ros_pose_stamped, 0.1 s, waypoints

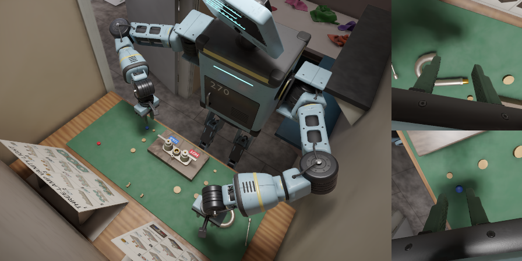R 284 -306 119, 0 1 -100, 99 -11 0, 30. L 522 186 143, 0 0 -100, 4 -100 0, 50. Base. Camera 785 244 1058, -51 -29 -81, -57 82 7
right_pose: {position: {x: 0.2838, y: -0.3065, z: 0.1185}, orientation: {x: -0.744, y: -0.668, z: -0.004, w: 0.002}}
right_gripper: {position: 0.0297}
left_pose: {position: {x: 0.5215, y: 0.1859, z: 0.1431}, orientation: {x: 1.000, y: 0.022, z: 0.002, w: 0.002}}
left_gripper: {position: 0.0496}
base: {forward: 0.0000, left: 0.0000, turn_left: 0.000}

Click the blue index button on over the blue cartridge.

right_pose: {position: {x: 0.2803, y: -0.3294, z: 0.0787}, orientation: {x: -0.741, y: -0.672, z: -0.002, w: -0.002}}
left_pose: {position: {x: 0.5218, y: 0.1858, z: 0.1435}, orientation: {x: 1.000, y: 0.018, z: 0.000, w: 0.002}}
base: {forward: 0.0000, left: 0.0007, turn_left: 0.000}
